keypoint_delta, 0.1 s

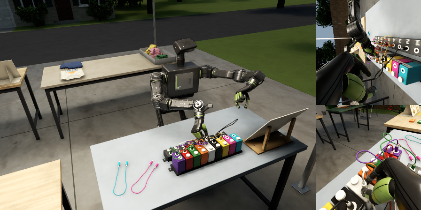R 254 809 996, 45 76 -47, -72 0 -69, 1, tips 16 34 124, 16 57 125, 6 45 64, -10 43 57, -22 42 52. L 493 661 1133, -7 70 -71, 100 1 -9, 13, tips 15 -27 124, 16 -66 126, 7 -44 74, -10 -40 66, -21 -39 59. Base. Camera 935, -2 49 87, 100 4 0

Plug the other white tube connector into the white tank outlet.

R500508500497500497504500503t502523491i505476489m501500499r500500499l500500500 L500500500504500500495500500t500499500i500500500m500500500r500500500l500500500 B500500500
